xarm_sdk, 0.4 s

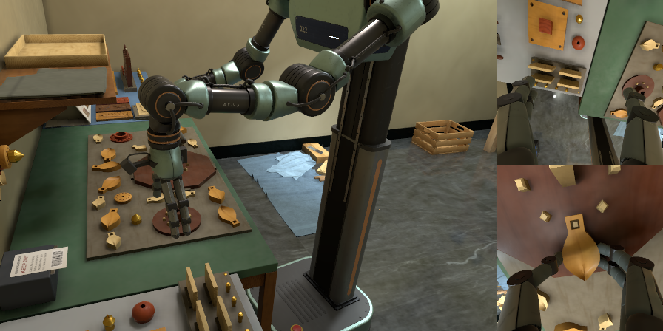R 431 -441 47, 0 0 -100, 96 -27 0, 46, tips 0 -32 145, 12 32 146, -12 31 146. L 656 237 262, 0 0 -100, 0 -100 0, 126, tips 0 75 145, 12 -74 147, -12 -74 147. Base. Camera 854 883 720, -45 -76 -47, -87 48 5
right.set_servo_cartesian([431.0, -441.3, 47.1, 179.7, 0.2, 74.3])
right.set_gripper_position(311)
right.move_thumb(0.0, -31.6, 145.3)
right.move_index(11.5, 31.9, 146.4)
right.move_middle(-11.5, 31.2, 146.3)
left.set_servo_cartesian([656.4, 237.0, 261.5, -179.9, 0.1, 0.0])
left.set_gripper_position(850)
left.move_thumb(0.0, 75.2, 145.4)
left.move_index(11.5, -74.1, 146.5)
left.move_middle(-11.5, -74.1, 146.5)
base.move(0.0, 0.0, 0.0)

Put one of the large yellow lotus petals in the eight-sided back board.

right.set_servo_cartesian([431.1, -441.5, 42.8, 179.7, 0.2, 74.2])
right.set_gripper_position(213)
right.move_thumb(0.0, -14.2, 141.1)
right.move_index(11.5, 17.5, 143.5)
right.move_middle(-11.5, 17.7, 143.4)
left.set_servo_cartesian([656.4, 237.2, 261.3, -180.0, 0.1, 0.0])
